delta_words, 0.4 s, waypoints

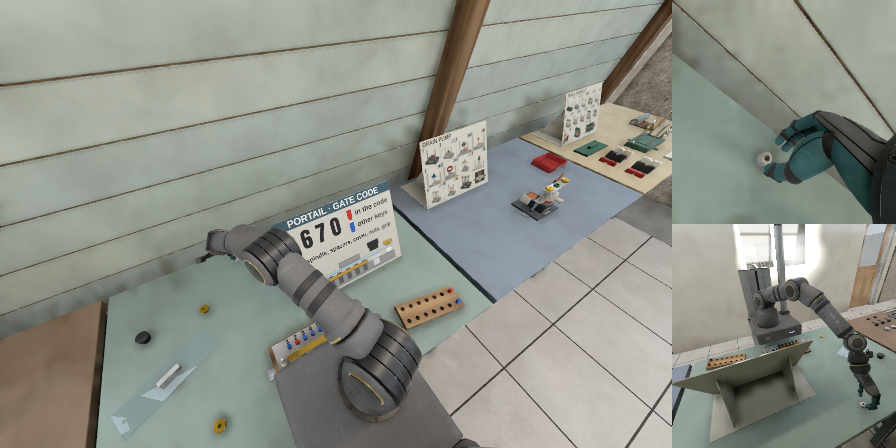R -379 720 514, 0 100 0, -34 0 94, 28, tips 13 19 105, 20 60 106, 5 60 106. Base. Camera 762, 0 74 68, 100 0 0

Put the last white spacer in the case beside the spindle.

R left 1 down 29 away 1 tipaway 0 open 1t500500500i500501500m500501500
